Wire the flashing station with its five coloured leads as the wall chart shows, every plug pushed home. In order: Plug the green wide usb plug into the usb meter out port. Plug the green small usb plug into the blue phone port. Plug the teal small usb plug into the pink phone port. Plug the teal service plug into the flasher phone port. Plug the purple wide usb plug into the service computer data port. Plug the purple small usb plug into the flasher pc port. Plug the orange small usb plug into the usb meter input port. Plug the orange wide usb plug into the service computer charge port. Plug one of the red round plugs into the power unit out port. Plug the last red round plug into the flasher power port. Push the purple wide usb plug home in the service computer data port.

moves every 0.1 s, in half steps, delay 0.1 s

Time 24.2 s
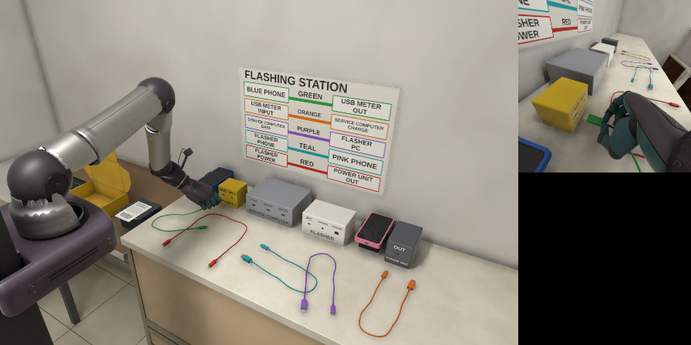C528 R455688544531589534583493445000t517539606i519554608m507544564r490542557l478542552e431572493

hold
R502498499
hold
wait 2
R503498503500498500500
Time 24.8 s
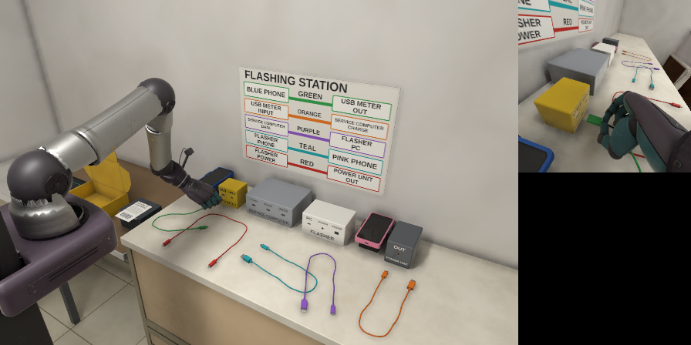C528 R455688544531589534583493445000t517539606i519554608m507544564r490542557l478542552e431573493

R506498508
R508498510499498498500
R506498508
hold
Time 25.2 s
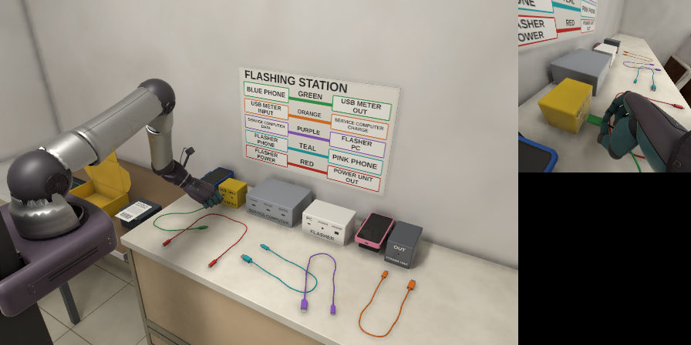C528 R456688546531589534583492445000t517539606i519554608m507544564r490542557l478542552e431573493

R502498501
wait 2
R502500499
R502500501
R504500501
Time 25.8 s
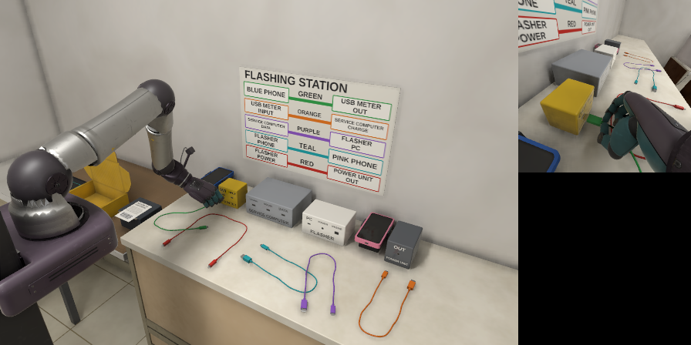C528 R456688547531589534583491446000t517539606i519554608m507544564r490542557l478542552e431574494

R504498501
R503498503
R503498503
R503498505
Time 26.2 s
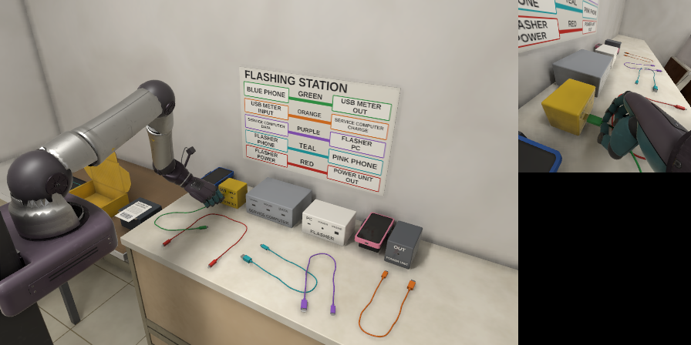C528 R457688547531589534583491446000t517539606i519554608m507544564r490542557l478542552e431574494

R505498505t501505498i501495498m500500499r500501499
Rt501506497i501494497
Rl500500499
Rt501508496i501493496
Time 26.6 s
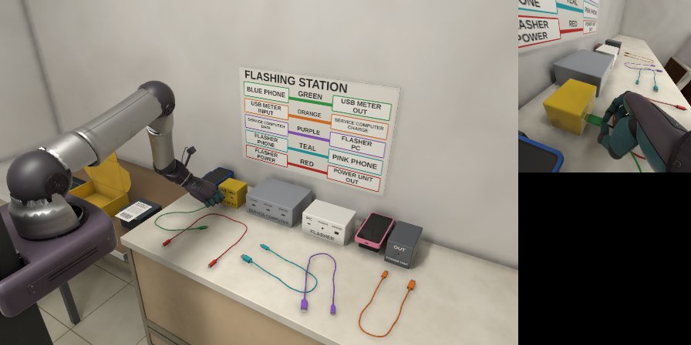C528 R457688548531589534583491445000t517539606i519554608m507544564r490542557l478542552e431575494

Ri502492495
Rt502509495i502491495
Rm500501499
hold
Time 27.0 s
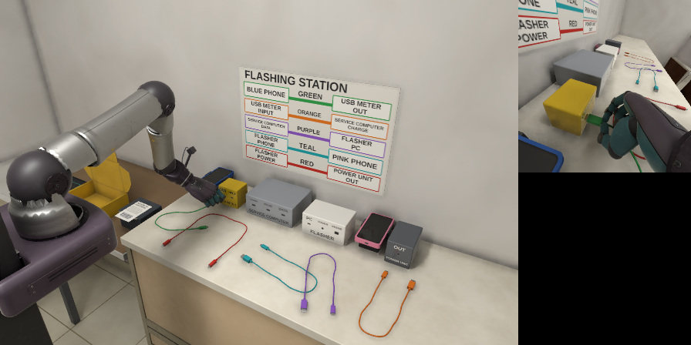C528 R457688548531589534583491445000t518539606i520554608m507544563r490543556l478542551e431575494

R503496505
R504494507
R506494510
R507494512
R508496515
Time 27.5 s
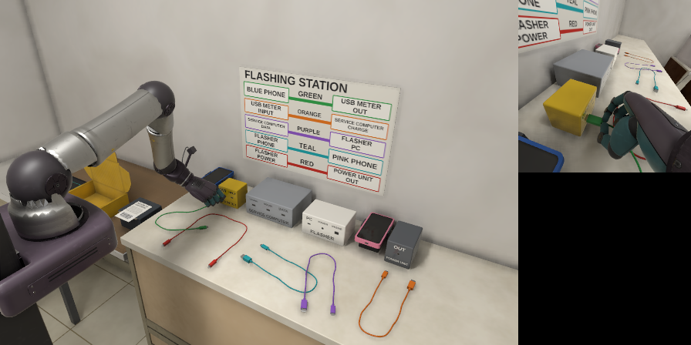C528 R457688548531589534583491445000t518539606i520555608m507545562r490543556l478542551e431575494

R508496517
hold
R507494512502498501500
hold
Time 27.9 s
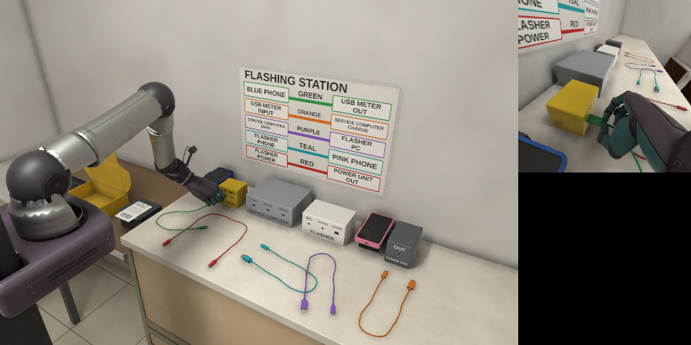C528 R458688549531589533583491445000t518539606i520555608m507545562r490543556l478542551e431576494

hold
hold
R505498505
R502500501
R501500498
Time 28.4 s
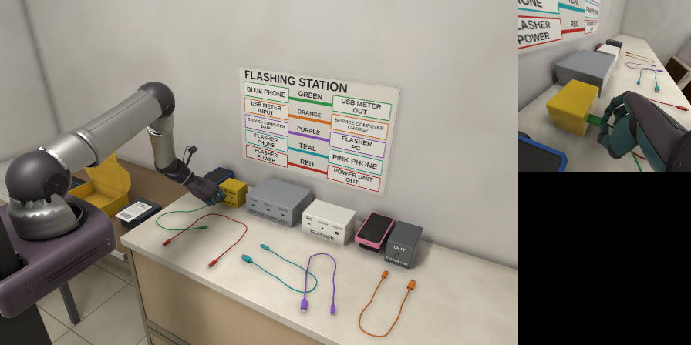C528 R458688549531589534584492446000t518539606i520555608m507545562r490543556l478542551e431575494

R499500496
Rt500506497i500494496m500499503r500499502l500499501
Rt500499499i499501498m500499506r500497504l501499503
Rt500494501i499506500m500498509r500498508l501497506
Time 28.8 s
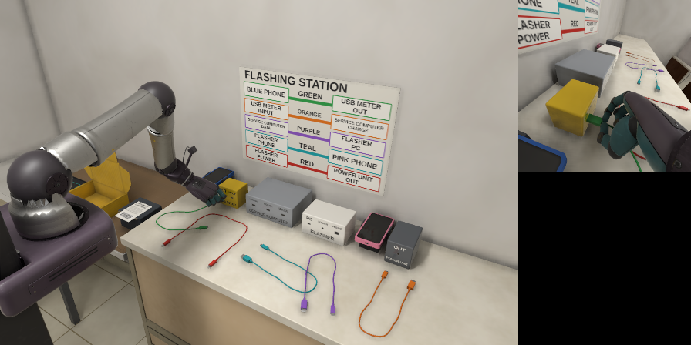C528 R458688549531589534584492446000t518539606i520554608m507545562r490543556l478542551e431575494

Rt500493501i499507500m500499506r500499507l501498507
Rt500494501i499506501r500500505
Rt500498500m500500504
Rm500500502r500500502l500500501
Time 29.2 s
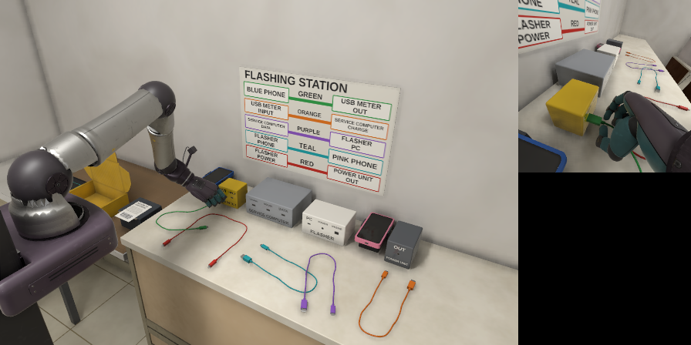C528 R458688549531589534584492446003t518534607i518560608m507543571r490540564l479539558e431575494

Ri500499500m500500502r500500501
Ri500499500m500500501
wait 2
R500490494502500501500
R497482489504500501500
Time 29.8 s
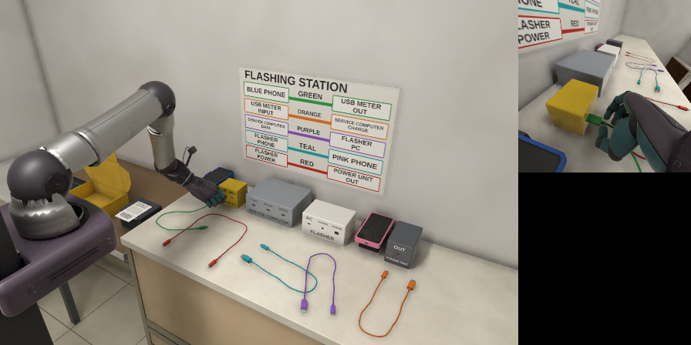C528 R458688549531589534584492446004t518533607i518561608m507543574r490540566l478539559e431575494

R493470481508502500500
R487462473512506501500t500502500i500499500
R480460466515514498500t500502499i500497499r500500499
R476466458518522497500t500503500i500497500r501500500
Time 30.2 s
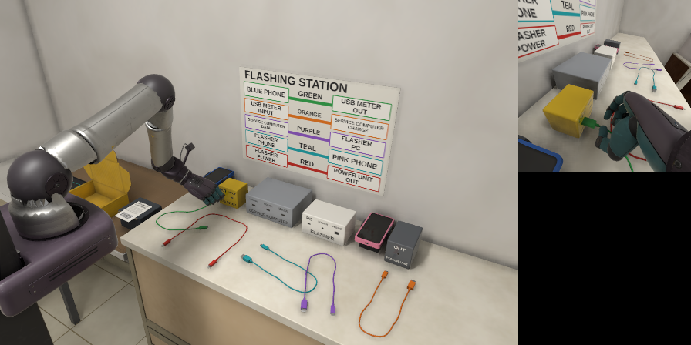C528 R457684547531587537583494445004t518533607i518561608m507543574r490540566l478539559e432570492

R473478453516530494500t500502499i501497499m500500499r500500499
R472488451514536495500t500501500i500499500m500501500r500500501
R472496451511540497500t500501499i500497499r499500500
R473502449508544500500t500500501i500500501
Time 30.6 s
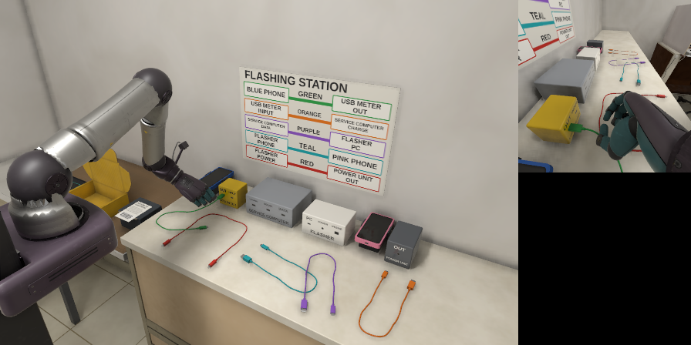C528 R452679539540582540571499430000t518536606i519558607m507543574r490540566l478539559e430566492

R472506451506544502500t500501499i500497499
R472510451503544505500t500500501i500501501
R473516453502542507500i500501500
R475524454501542511500
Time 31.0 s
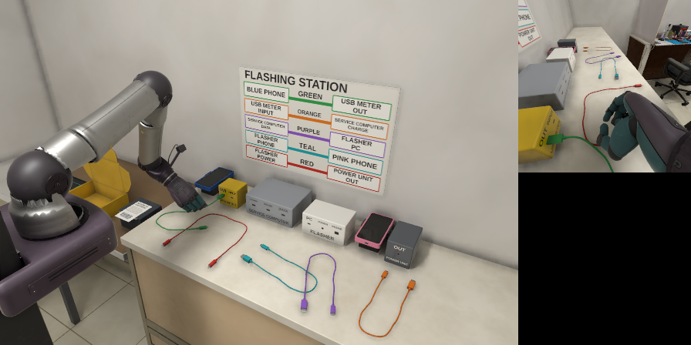C528 R448680531548582532554501416000t518536606i519556607m507544574r490540566l478539559e430568493

R479534457498538516500
R480538461497534520500
R484536469497526518500
R488528476498518514500
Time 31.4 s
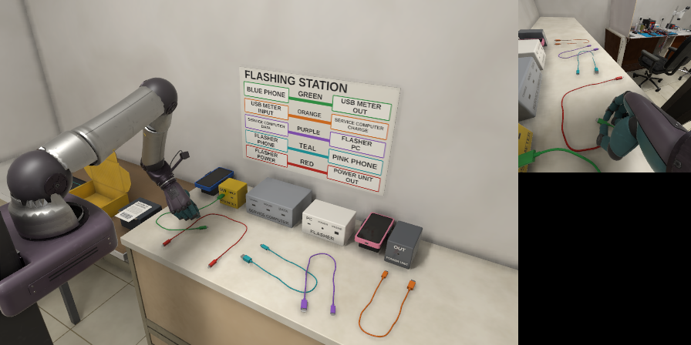C528 R444686524547586521533504406000t518536607i519558608m507544574r490540566l478539559e433572492

R494516486500510508500
hold
hold
hold
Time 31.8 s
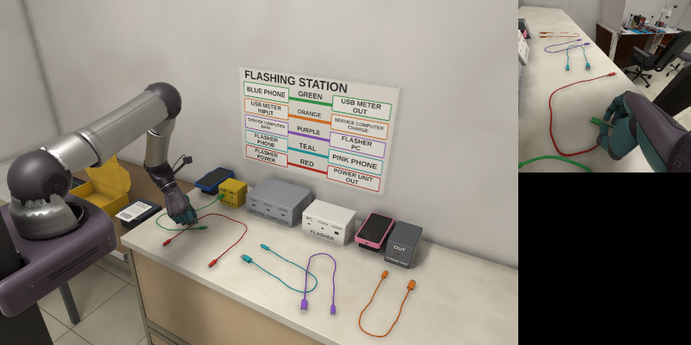C528 R442690521544589516525505403000t518536607i519558608m507544574r490540566l478539559e436575491

R502506494
R501514488
R503524482500498500500
R503532480
R503532482
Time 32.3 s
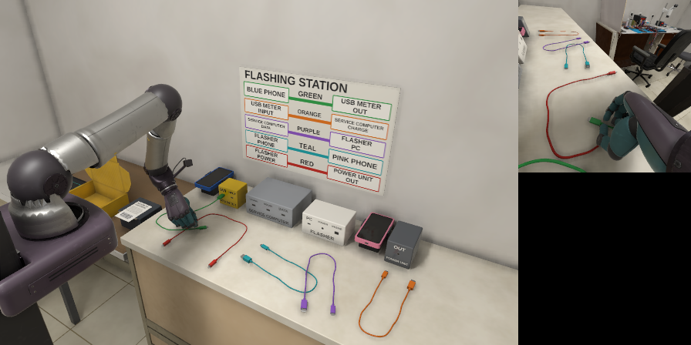C528 R442692520544589516525505403000t518536607i519558608m507544574r490540566l478539559e436576491

R501530488
R502522492
R501514496
R505508497
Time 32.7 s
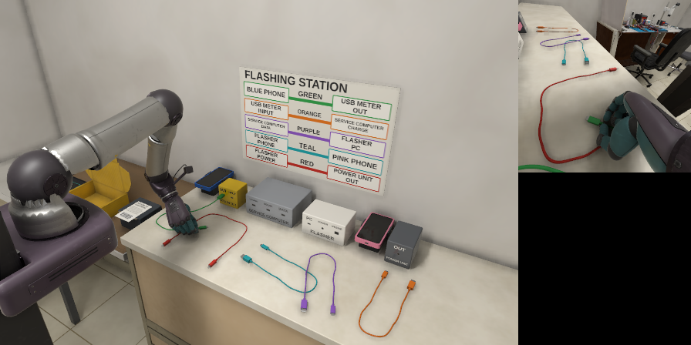C528 R443697518543589516526505403000t518536607i519558608m507544574r490540566l478539559e436580492

R506504500
R509502498
R508502500499500502500
hold
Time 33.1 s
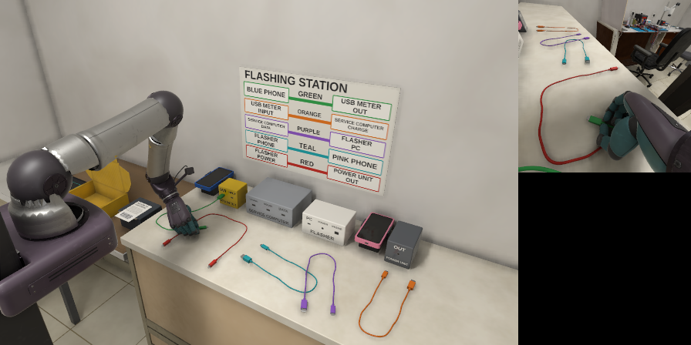C528 R443698518543589516526505403000t518536607i519557607m507544574r490540566l478539559e436581492

R504502499
Ri499501501
Rt500504500i500497501
hold
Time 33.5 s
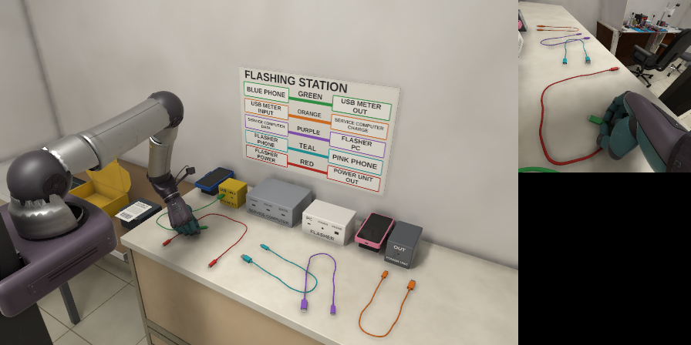C528 R444698518543589516526505403000t518536606i519557607m507544574r490540566l478539559e436581492

Ri500496501
Rt500500499i500499500
Rt500503498i501497499m500500499r500500499l501500499
Rt500504498m500500497r500500497l501501498
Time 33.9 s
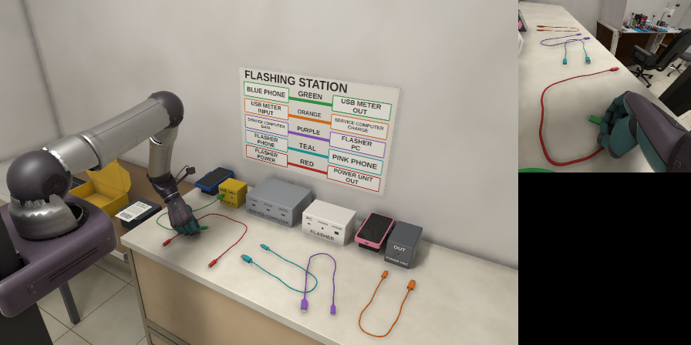C528 R444698518543589516525505403000t518539607i519555608m507544574r490540566l478539559e437581492

Rt500504498
R501496498t500504498i500496499m500500497r500500497l500500498
R501492498t500505498i500496498m500500497r500500497l500500498
R501484498t501505497i501495497m500500497l500500498
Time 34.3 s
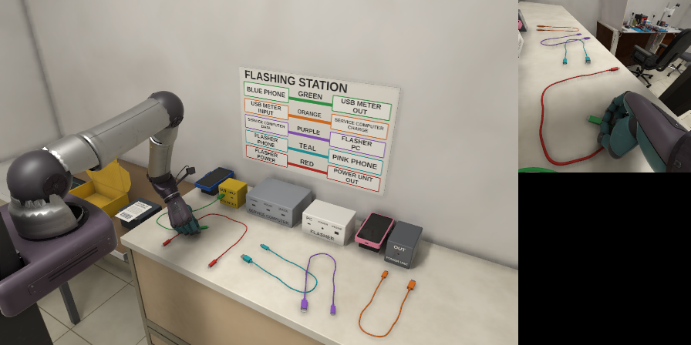C528 R444698518543589516526505403000t518539606i519555608m507544571r490540563l479539557e437581492

R501476496t501506497i501494497m500500497r500500497l501501498
R501470496t501504498i501496498m500500497r500501497l501501498
R501470496t500504498m500500497l501501498
R501472498m500500497r500501498l500501498
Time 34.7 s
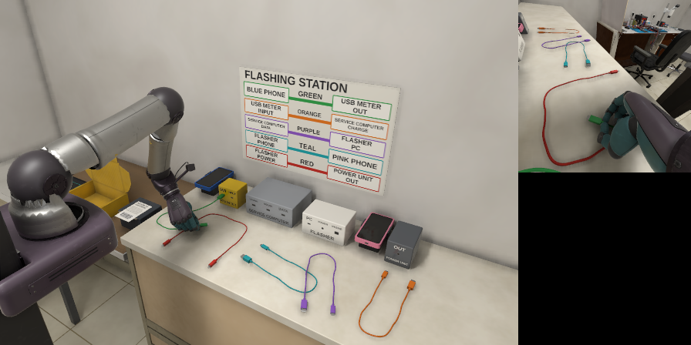C528 R444694518543589516526505403000t518539606i519555608m507544567r490541559l479540554e437578491

R501476498r500501498
R501484498
R501490498
hold
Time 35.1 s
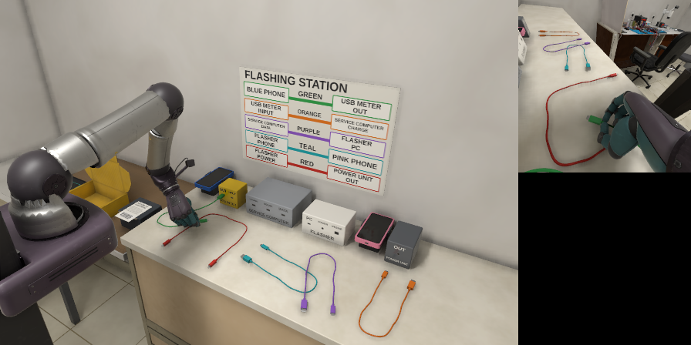C528 R444691518543589516526505403000t518539606i519555608m507544564r490541557l478541552e437575490

hold
hold
R498490501501496496500
R495480509503494490500
R492464521502488484500
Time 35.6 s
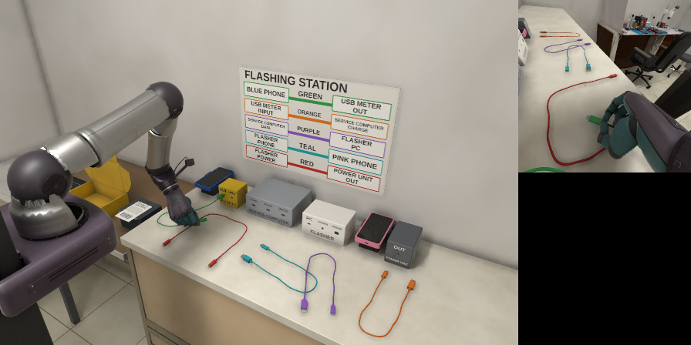C528 R444690519544588517527505404000t518539606i519555608m507544564r490542557l478541552e437574490

R490452530504482478500
R484448541504474478500
R482452551503470480500
R478466558502464486500
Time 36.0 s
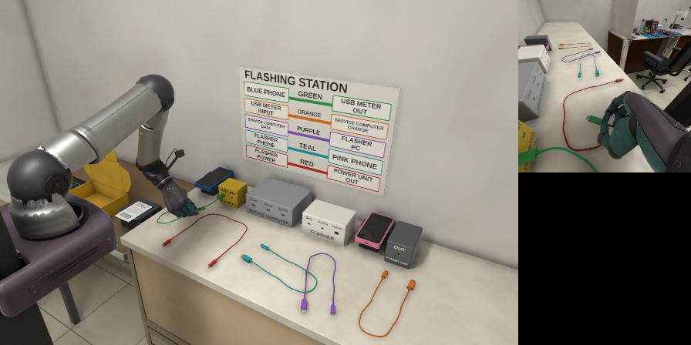C528 R442682525551583524538503408000t518539606i519555608m507544564r490542557l478541552e431570493

R476480566501462490500
R475492568498460493500
R475498570497458495500
R475502568497458497500
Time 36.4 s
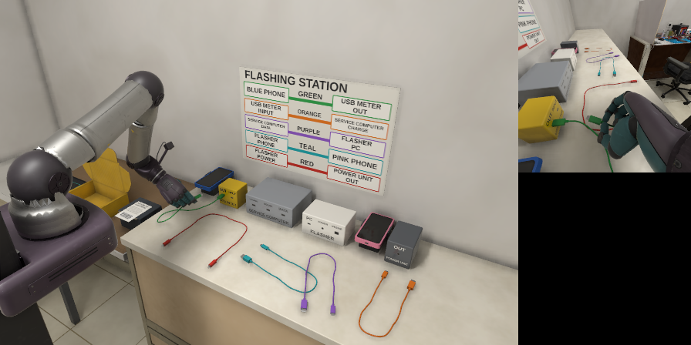C528 R438679537549580535558500418000t518539606i519555608m507544564r490542557l478541552e424569496

R478504566494458498500
R481512563491462502500
R482522559486466506500
R488530553483472510500
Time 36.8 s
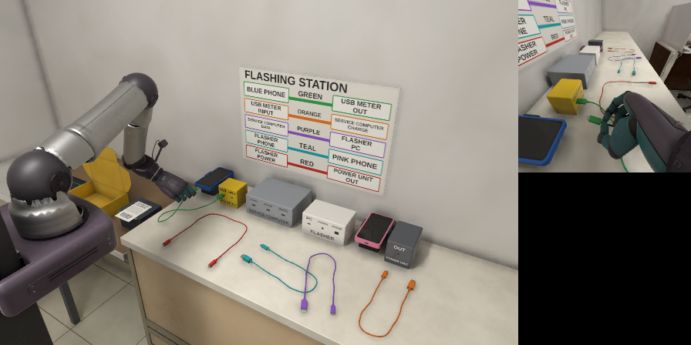C528 R434680549540581542575497434000t518539606i519555608m507544564r490542557l478541552e419571498

R493534548482478512500
R501530542485484510500
R507522535490490508500
R510512525
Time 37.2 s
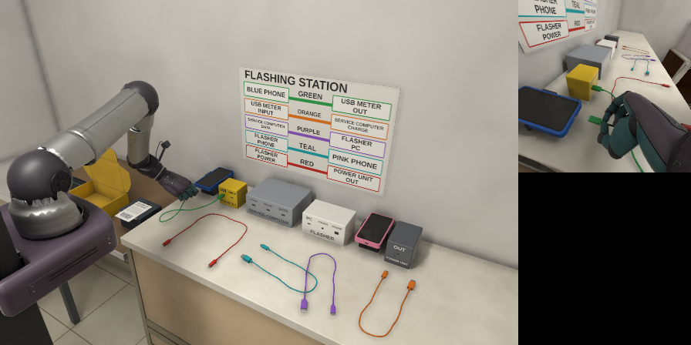C528 R433686557530588538583496444000t518539606i519555608m507544564r490542557l478541552e418576500

R510506517
R506502510500498500500
R503500503
hold
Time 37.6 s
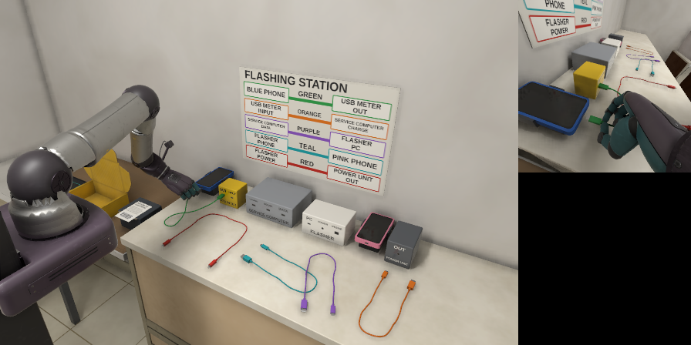C528 R434688561528589537584496446000t518539606i519555608m507544564r490542557l478541552e418579501

hold
hold
R504498499
R506498500500502500500
R506498502
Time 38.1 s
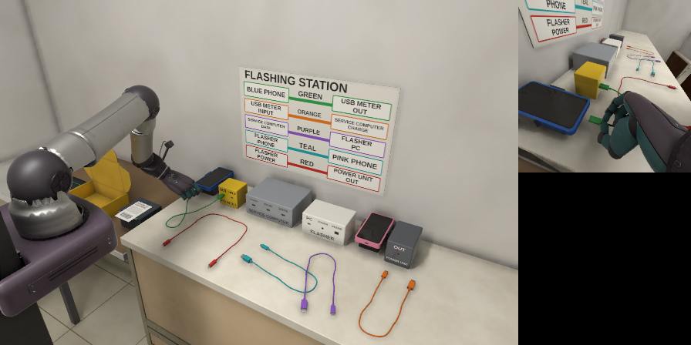C528 R434688561528588537584495446000t518539606i519555608m507544564r490542557l478541552e418579501

R506498502502504501500
hold
hold
hold
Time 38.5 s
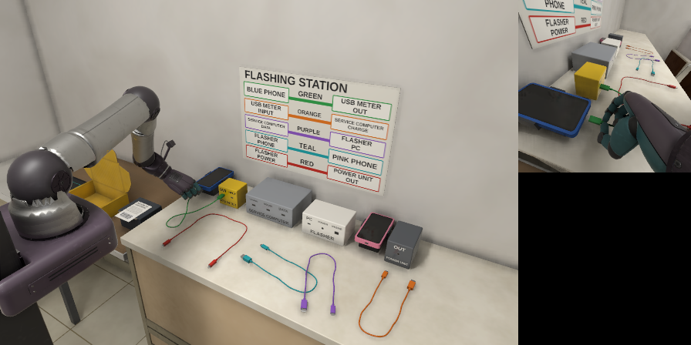C528 R435688561529588537583496445000t518539606i519555608m507544564r490542557l478541552e418580501

hold
R501498498
R502498501
R501498502
R503498503
R503498503
R503498503
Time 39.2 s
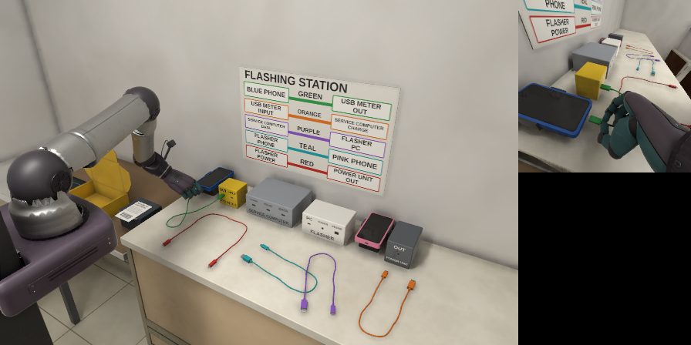C528 R435688562529588537583496444000t517539606i519555608m507544564r490542557l478541552e418580501

R505498504
R505496505t501505497i500495497m500501499r500501499l500500499
Rt502506497i501494497
R503496503500500500500t502507496i501493496
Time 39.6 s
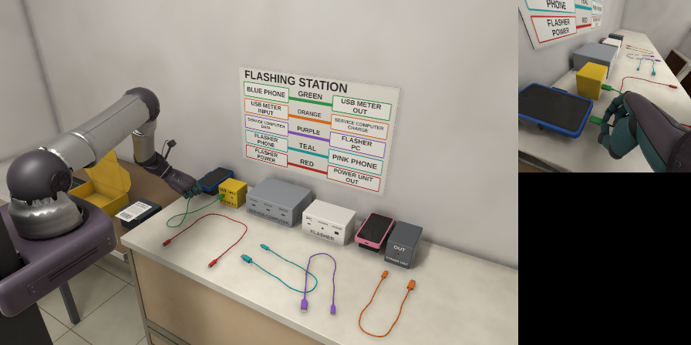C528 R435688563529588537583496444000t517539606i519555608m507544564r490542557l478541552e418581501

Rt502508496m500500499r500501499
Rt502509495i502492495
R504498501i502491495
hold
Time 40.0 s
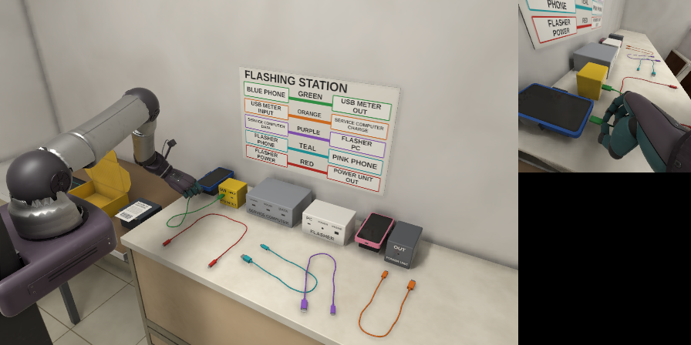C528 R435688563529589536583496444000t517539606i519555608m507545563r490543556l478541551e418581501

R505498504
R507496506
R508496508
R510496509
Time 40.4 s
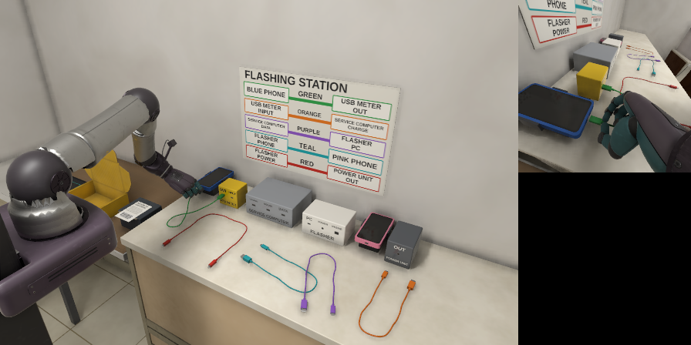C528 R436688563529589536583496444000t517539606i520555608m507545563r490543556l478541551e418581501

R509496511
R509498511
R509496511
hold
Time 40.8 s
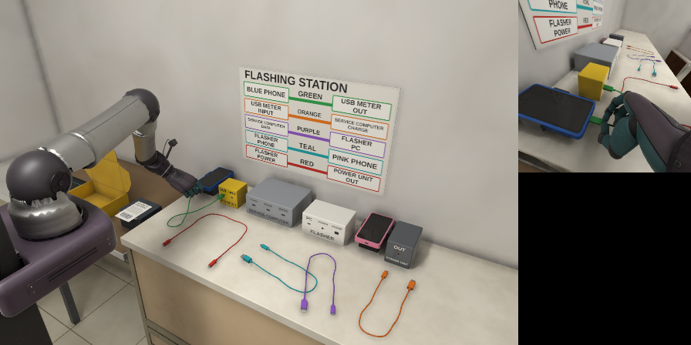C528 R436688564529589536583496444000t517540606i520555608m507545563r490543556l478541551e418582501

hold
hold
R505498504
R502498501
R501498498
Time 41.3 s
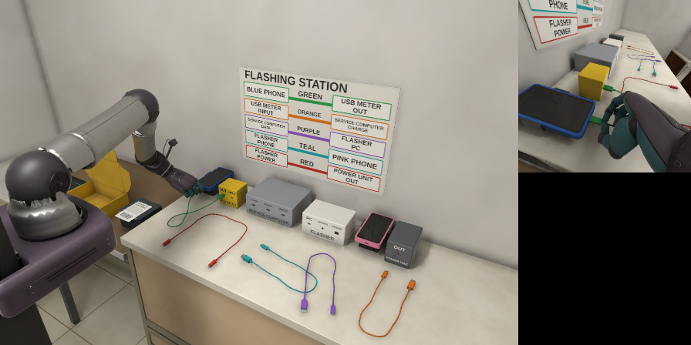C528 R436688564529589536583496444000t517540606i519555608m507545563r490543556l478541551e418582501

R499498496
Rt501505497i500495496m500499502r500499502l500500501
Rt501499499i499501498m500499506r500499504l501498505
Rt501494502i499506500m500497509r500497507
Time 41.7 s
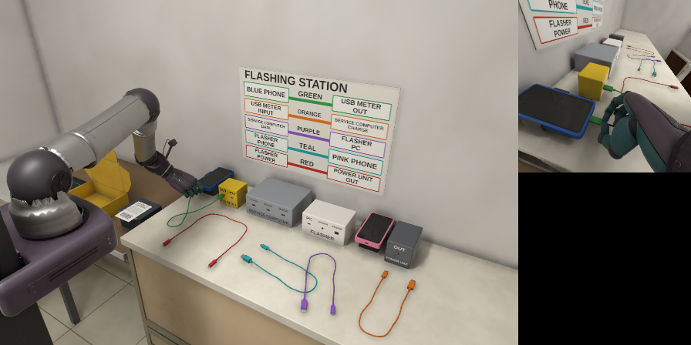C528 R436688564529588537583496444000t517539606i519555608m507545563r490543556l478541551e418581501

Rt501493502m499499506r500498508l501498506
Rt500493501i499505501r500499505
R501498496t500497500m500501504r500500502l500500503
Rm500500502r500500501
